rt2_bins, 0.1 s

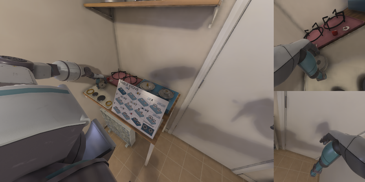R 672 -287 245, 0 0 -100, 100 0 0, 119, tips 21 -14 152, 30 130 154, 6 130 155. L 397 919 42, 0 0 -100, -97 -25 0, 89, tips 21 -3 153, 30 -112 155, 5 -112 155. Base. Head 45 42. Camera 96 59 689, 53 53 -67, 71 -71 0

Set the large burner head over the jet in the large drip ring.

0 128 128 128 128 128 128 0 128 128 128 128 128 128 128 128 128 128 128 128 128 128 128 70 128 126 128 128 130 128 128 130 128 128 128 128 128 128
